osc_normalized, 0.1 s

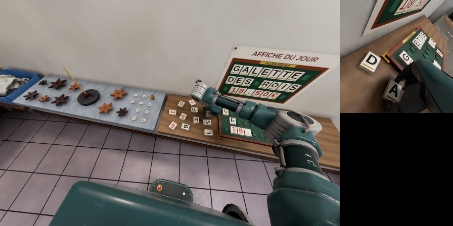R 554 -141 895, 0 0 -100, 23 -97 0, 23, tips 15 20 125, 16 72 125, 6 44 74, -10 40 66, -22 39 59. Base. Camera 124 12 1465, 55 12 -82, 21 -98 0

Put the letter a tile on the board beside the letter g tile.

[0.000, 0.002, 0.008, 0.000, 0.000, 0.000, 0.86, -0.005, -0.030, 0.018, -0.005, 0.031, 0.018, 0.000, 0.000, 0.000, 0.000, 0.000, 0.000, 0.000, 0.000, 0.000, 0.000, 0.000, 0.000]
